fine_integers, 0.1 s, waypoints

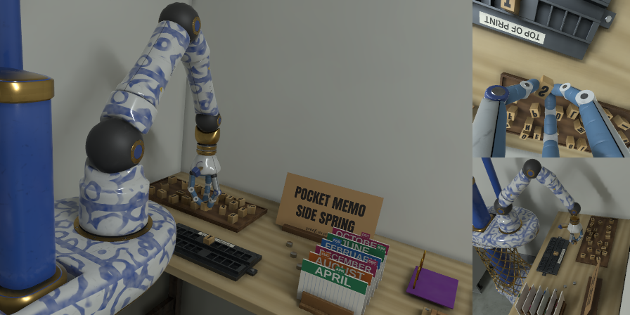R 480 52 82, -4 -5 -100, 22 97 -6, 15, tips 0 -29 146, 8 4 147, -9 3 146. Base. Camera -536 -602 611, 84 46 -30, 51 -86 10
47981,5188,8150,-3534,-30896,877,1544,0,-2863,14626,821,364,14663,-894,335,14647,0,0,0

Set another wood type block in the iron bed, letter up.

41405,-3342,8150,-2562,-30784,1272,90,0,-2167,14429,737,8,14574,-854,-15,14563,-8,7,4
